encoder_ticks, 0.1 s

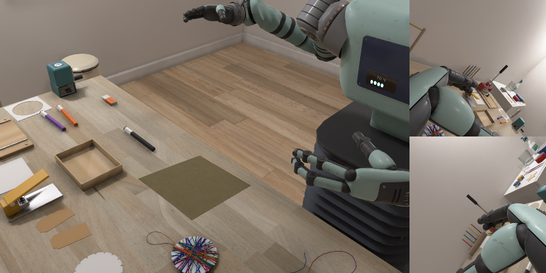R joints -40 18 73 143 123 -38 67, 256 -469 309, 85 52 8, 53 -85 -4, 81, tips 13 -10 103, 18 89 104, 3 90 105. L joints 48 46 -14 113 115 -51 73, 506 59 307, -32 -95 -3, -95 32 5, 81, tips 13 10 103, 18 -89 104, 3 -89 105. Torso joints 155. Camera 900 240 603, -55 -60 -57, -74 67 1
1594,2248,2874,3673,3446,1619,2811,81,13,-10,103,18,89,104,3,90,105,2589,2567,1894,3333,3352,1465,2879,81,13,10,103,18,-89,104,3,-89,105,155

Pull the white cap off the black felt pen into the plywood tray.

1593,2248,2874,3672,3448,1618,2810,81,13,-10,103,18,89,104,3,90,105,2589,2568,1893,3334,3351,1466,2880,81,13,10,103,18,-89,104,3,-89,105,155
